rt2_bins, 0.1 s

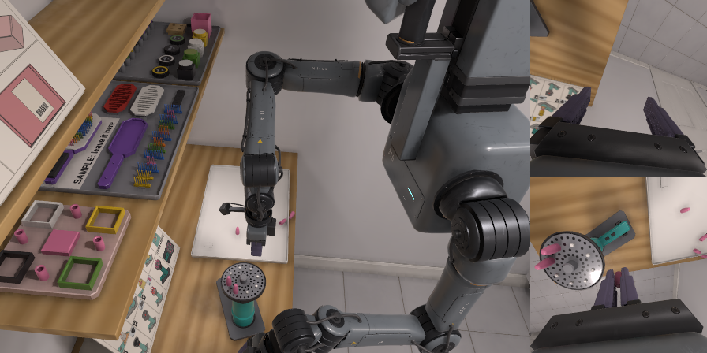R 413 -40 230, 0 -1 -100, -20 -98 1, 12. L 479 301 204, 48 6 -88, -2 100 6, 94. Base. Camera 515 698 1175, -11 -73 -67, -99 12 4

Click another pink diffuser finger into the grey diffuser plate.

0 130 147 132 128 128 133 254 128 128 128 128 128 128 0 128 128 128
